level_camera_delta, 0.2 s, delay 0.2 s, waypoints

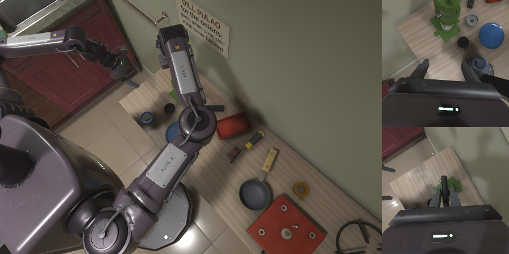R -149 731 599, -12 90 41, 96 0 28, 21. L -337 779 584, 46 89 2, 5 0 -100, 81. Base. Camera 952, -10 92 39, 99 11 0

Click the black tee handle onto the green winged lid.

R499504498500501500489 L500500500500500500500 B500500500
